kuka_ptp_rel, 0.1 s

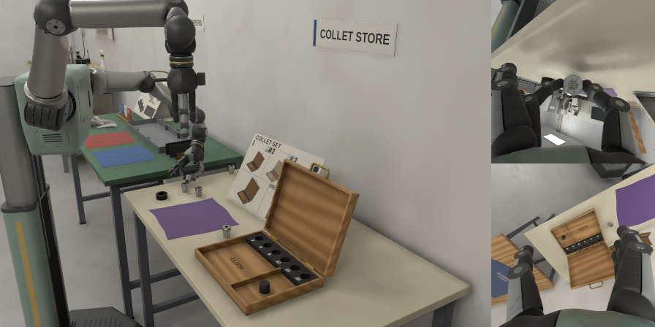R joints -16 147 12 83 -83 55 12, 482 -468 487, 0 0 -100, 0 100 0, 126, tips 0 -75 145, 23 74 147, 0 74 147, -23 74 147. L joints 84 51 -121 72 -50 52 -76, 488 289 41, -26 -66 -70, 96 -26 -10, 25, tips 0 22 145, 23 -89 140, 0 -21 146, -23 -88 140. Torso joints 789. Base. Camera 485 -1627 788, 13 93 -34, 99 -14 -1

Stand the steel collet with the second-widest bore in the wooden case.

R: PTP_REL {A1 -0.05, A2 0.01, A3 -0.01, A4 -0.06, A5 0.01, A6 0.02, A7 -0.03}
L: PTP_REL {A1 2.33, A2 0.94, A3 0.55, A4 3.06, A5 -1.68, A6 -2.54, A7 1.42}
L: GRIP(10.1)
L: SET_index({index_x 0.0, index_y 1.5, index_z 1.0})
